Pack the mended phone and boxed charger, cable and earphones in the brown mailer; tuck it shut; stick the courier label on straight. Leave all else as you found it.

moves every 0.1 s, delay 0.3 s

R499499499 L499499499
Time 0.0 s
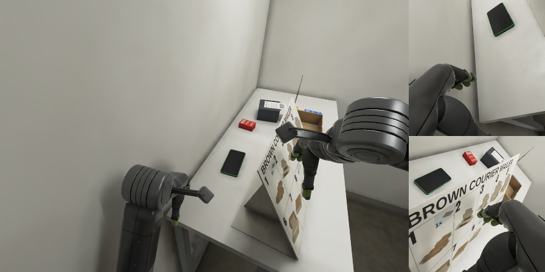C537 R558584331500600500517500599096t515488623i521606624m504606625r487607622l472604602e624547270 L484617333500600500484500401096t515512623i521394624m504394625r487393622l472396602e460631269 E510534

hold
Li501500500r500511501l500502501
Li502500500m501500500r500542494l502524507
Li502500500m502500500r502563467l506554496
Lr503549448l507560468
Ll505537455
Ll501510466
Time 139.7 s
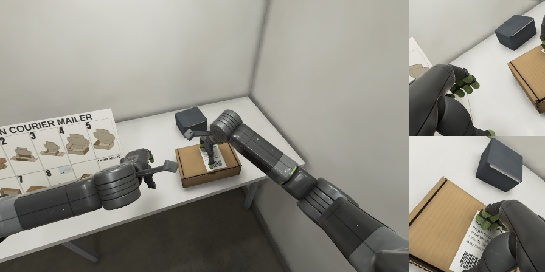C546 R505642366497598481472518594084t515495624i521598625m505590626r488599622l472599605e573606302 L462623334509598520529517406070t515496624i521411625m504411625r487410622l473412610e390587276 E493546

R516463490505501501500t500502500i500499500r500500499l500501500e522492499
R518461478510500500500t500501500i500499500m500496500r500499500l499500500
R523465468514500500500t500502500i500498500r500498500l500499500
R526469462516501501500m500495500l500498501
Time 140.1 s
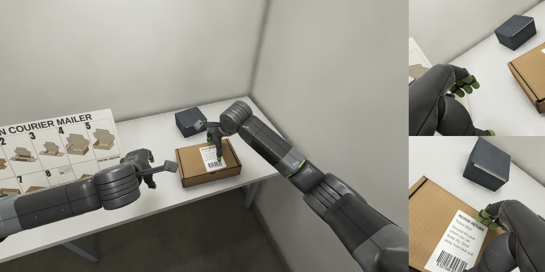C547 R512636369496598482472517595088t515496624i521597625m504602625r488598622l473598606e577604303 L462623334509598520529517406070t515496624i521411625m504411625r487410622l473412610e389587275 E493546

R526470462517501501500t500503500m499500500r500498500
R521476468514500500500t500501500m500497500l500499501
R515482477510500500500i500499500m500497500
R508490487505500500500
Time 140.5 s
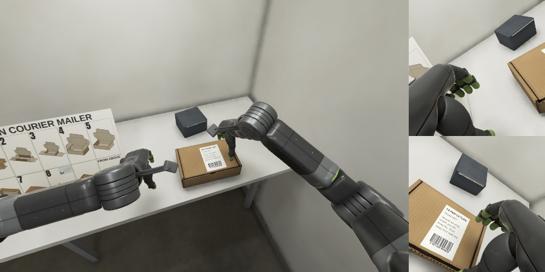C546 R521621358495600501473498596083t515498624i521595625m504598625r488596622l472597606e593603296 L462623334509598520529517406070t515496624i521411625m504411625r487410622l473412610e389587275 E493546

hold
hold
R500499500
hold
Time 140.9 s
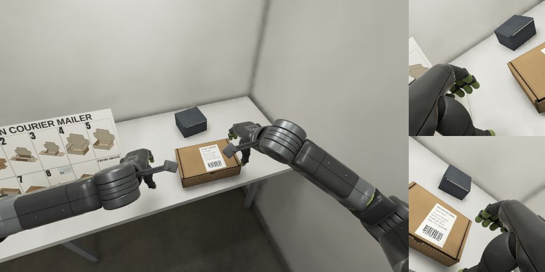C546 R528613349495598517473482595080t515500624i521594625m504595625r488595622l473594607e603603288 L462623334509598520529517406070t515496624i521411625m504411625r487410622l473412610e389587276 E493546

hold
hold
R501499499
hold
R500499499
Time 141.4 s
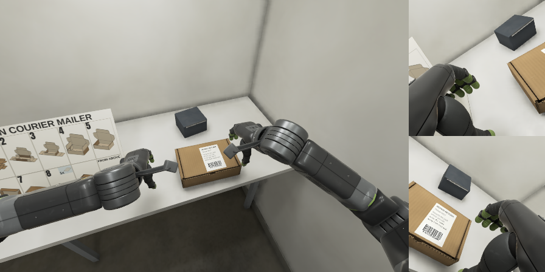C546 R528613349495598517473482595080t515500624i521594625m504595625r488595622l473594607e603602288 L462623334509598520529517406070t515496624i521411625m504411625r487410622l473412610e389587276 E493546

hold
hold
hold
hold
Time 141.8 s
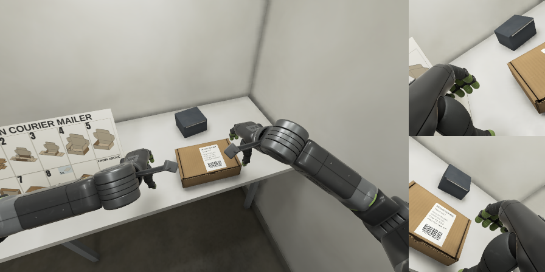C546 R529613349495598517473482595080t515500624i521594625m504595625r488595622l473594607e603602288 L462623334509598520529517406070t515496624i521411625m504411625r487410622l473412610e389587276 E493546

hold
hold
hold
hold
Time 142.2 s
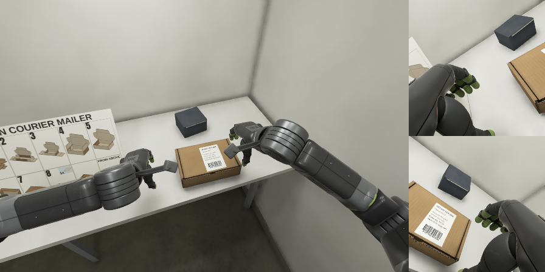C546 R529613349495598517473483595080t515500624i521594625m504595625r488595622l473594607e603602288 L462623334509598520529517406070t515496624i521411625m504411625r487410622l473412610e389587276 E493546

hold
hold
hold
hold
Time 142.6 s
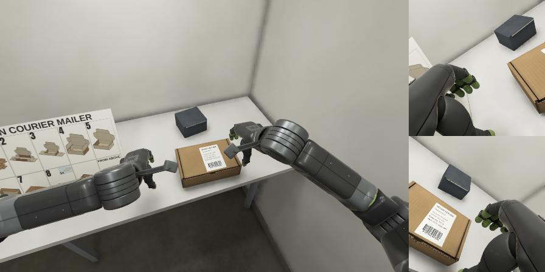C546 R529613349495598517473482595080t515500624i521594625m504595625r488595622l473594607e603602288 L462623334509598520529517406070t515496624i521411625m504411625r487410622l473412610e389587276 E493546

done
